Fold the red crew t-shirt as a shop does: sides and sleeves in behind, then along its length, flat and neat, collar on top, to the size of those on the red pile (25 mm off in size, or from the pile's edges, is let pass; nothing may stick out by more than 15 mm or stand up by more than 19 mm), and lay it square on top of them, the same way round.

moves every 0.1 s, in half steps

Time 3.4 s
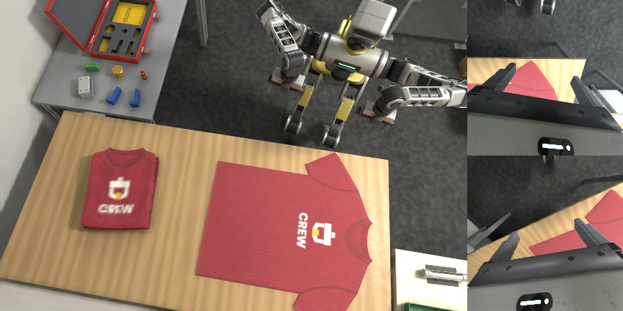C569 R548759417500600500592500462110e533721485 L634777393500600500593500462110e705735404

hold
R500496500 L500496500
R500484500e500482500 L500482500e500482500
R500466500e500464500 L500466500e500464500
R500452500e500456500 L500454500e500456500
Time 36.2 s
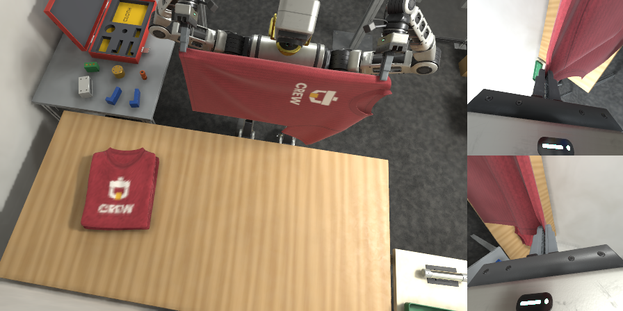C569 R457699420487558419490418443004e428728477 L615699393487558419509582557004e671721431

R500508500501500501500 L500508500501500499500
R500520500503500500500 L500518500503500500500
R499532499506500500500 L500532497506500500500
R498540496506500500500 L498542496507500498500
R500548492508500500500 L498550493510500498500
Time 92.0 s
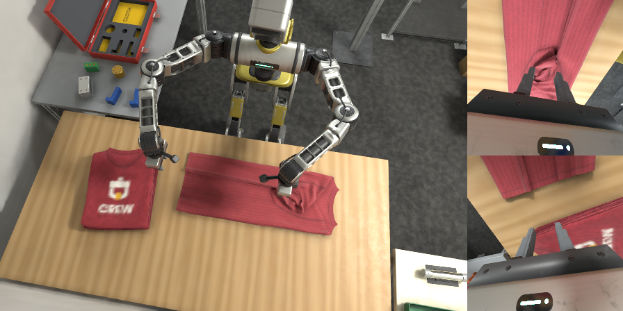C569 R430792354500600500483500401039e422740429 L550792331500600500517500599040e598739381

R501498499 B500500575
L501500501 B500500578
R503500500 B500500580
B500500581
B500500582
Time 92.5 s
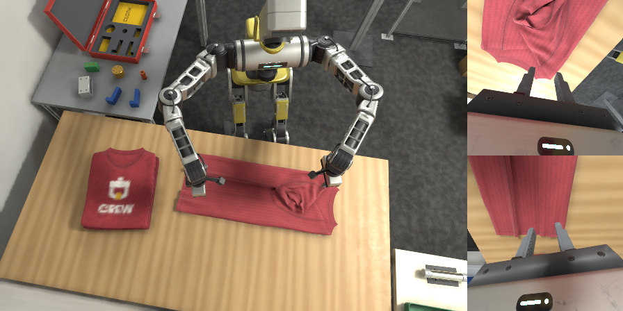C569 R472792328500600500513500401039e441740398 L593792342500600500487500599040e623739404

B500500581
B500500579
B500500576
B500500572
B500500566
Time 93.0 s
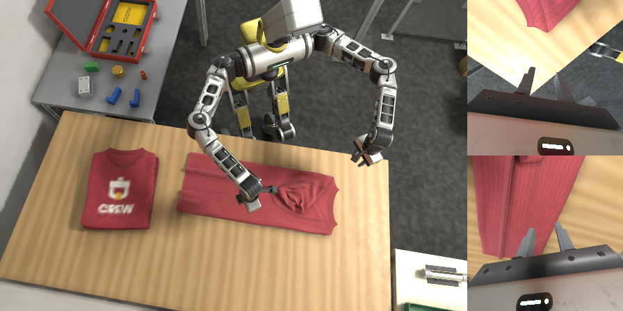C569 R516792316500600500540500409039e468740374 L629792364500600500460500591040e641739432

B500500560
R497500500 L499500499 B500500553
B500500546
B500500538
R499500499 L499500499 B500500529
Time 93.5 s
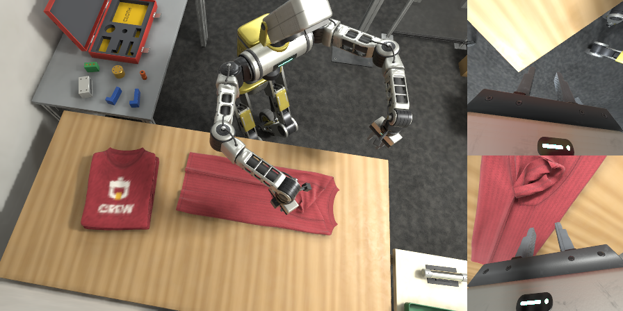C569 R545792316500600500556500417039e489740363 L647792382500600500444500583040e647739453

B500500520
R497500500 B500500511
R497500500 L499500499 B504500503
B516500500
B532500499
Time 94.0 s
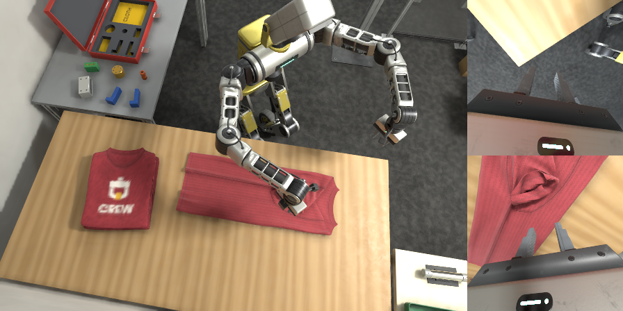C569 R551792313500600500558499419039e494740359 L652792382500600500442500581040e649739455

L503504497 B545500500
B553500500
B553500500
B547500500
B534500500
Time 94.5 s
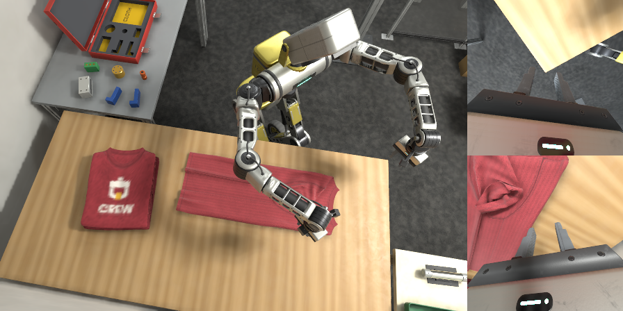C569 R567792290500600500558500419039e509740338 L667792360500600501442499581040e665739433

B518500500
hold
hold
hold
hold
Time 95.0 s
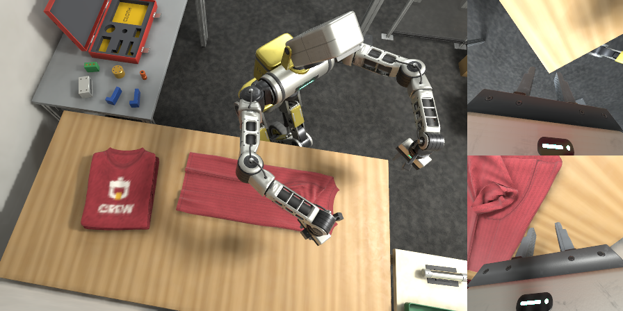C569 R568792289500600500558500419039e512740334 L668792358500600500442500581040e667739430

hold
hold
R499500504500504500500 L497500500500498500500
R498500511500510500500 L493500499500494500500
R495500520500516500500 L487500499500492500500
R494502527500522500503 L483500498500490500503
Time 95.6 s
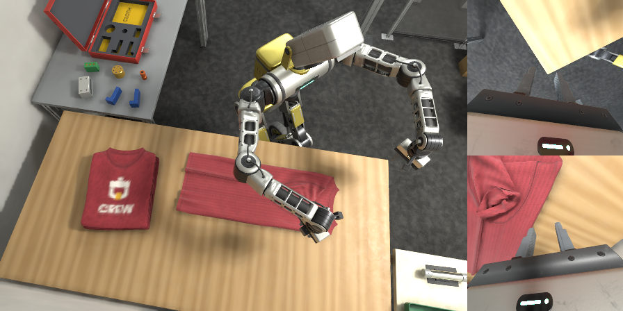C569 R567792292500600500550500414041e510740335 L667792358500600500438500579040e667739430

R494504533500528500500 L477500495500486500500
R493506537500530500500 L473500494500484500500
R492506539500532500500 L470500494500484500500
R491508540501532499500 L469502496500484500500
R491510540501532499500 L467502494500484500500
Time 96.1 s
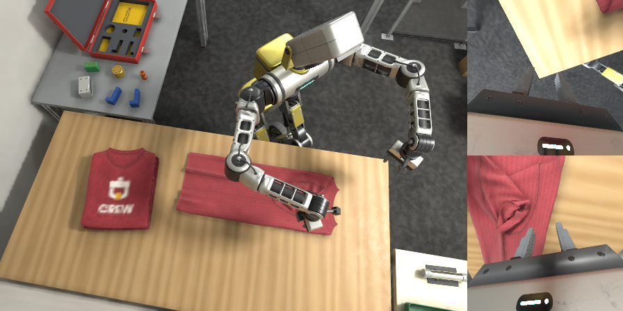C569 R565794302501600500524499403042e502740336 L659792357500600500427500569043e666738428

R491512540501532501503 L467502494500484500500
R492512541501530501500 L466502493500486500500
R492514541500530500500 L464502492500486500503
R492516541500532500500 L461500492500484500500
R492516541500532500500 L461500492499484501500
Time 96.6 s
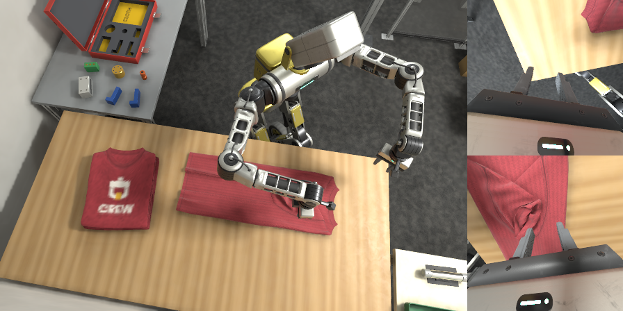C569 R563798313500600499494499400045e496741337 L649793355500600500418500557046e664737426

R491516543501532499500 L463502490499484501500
R491518543501532499500 L460504491500484500500
R491522543501532501500e485500505 L457506491500478500500
R492526544501532501500e485500505 L456506489500474500503
R492532544500532500500e486506503 L456510489500470500500
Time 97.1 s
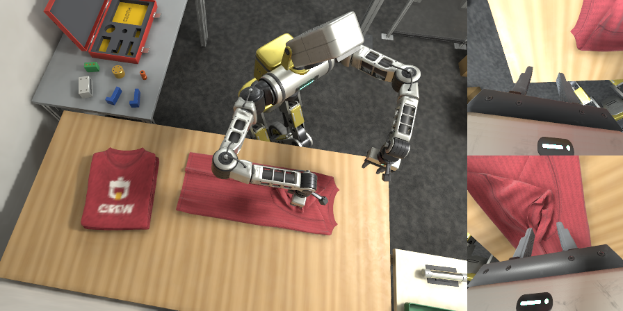C569 R561804325500600500465500406045e491742339 L638794352500600500408500540049e660737422

R489538544500530500500 L451514488500470500500
R492540541500528500500 L454518488500472500500
R493538537500524500500 L460516491500476500500
R494530527501518499500 L470512492500482500500
R495520520501514499500 L478508494500488500500
